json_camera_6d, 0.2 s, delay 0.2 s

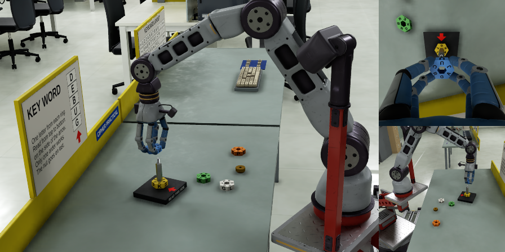R -110 63 1786, 6 93 37, -47 36 -81, 25, tips 19 -20 146, 18 21 146, -18 21 146, -18 -21 146. Base. Camera 883, -5 -93 -38
{"arm": {"position": [-0.110, 0.063, 1.786], "rotation": [0.881, 0.131, -0.454, -0.469, 0.355, -0.808], "gripper": 0.025, "thumb": [0.019, -0.020, 0.146], "index": [0.018, 0.021, 0.146], "middle": [-0.018, 0.021, 0.146], "ring": [-0.018, -0.021, 0.146]}, "base": [0.000, 0.000, 0.000]}

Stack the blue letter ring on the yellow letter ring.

{"arm": {"position": [-0.098, 0.095, 1.794], "rotation": [0.881, 0.131, -0.454, -0.470, 0.355, -0.808], "gripper": 0.010, "thumb": [0.018, -0.006, 0.142], "index": [0.018, 0.001, 0.139], "middle": [-0.018, 0.001, 0.139], "ring": [-0.018, -0.003, 0.139]}, "base": [0.000, 0.000, 0.000]}
